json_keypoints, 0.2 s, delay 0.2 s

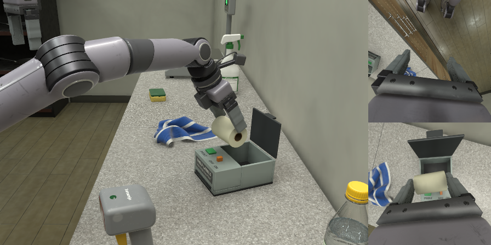R 636 -472 1033, 49 -16 -86, -30 -95 0, 80. L 341 -27 1205, 0 0 -100, 0 100 0, 94. Camera -28 -960 1361, 66 65 -38, 70 -71 1
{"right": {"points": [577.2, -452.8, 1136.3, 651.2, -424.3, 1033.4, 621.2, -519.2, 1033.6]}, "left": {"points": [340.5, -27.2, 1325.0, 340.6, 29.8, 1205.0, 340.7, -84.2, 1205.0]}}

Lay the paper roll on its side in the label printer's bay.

{"right": {"points": [594.7, -471.1, 1119.0, 672.5, -455.9, 1018.4, 636.4, -537.9, 1018.0]}, "left": {"points": [340.5, -27.0, 1325.1, 340.5, 29.9, 1205.0, 340.6, -84.1, 1205.1]}}
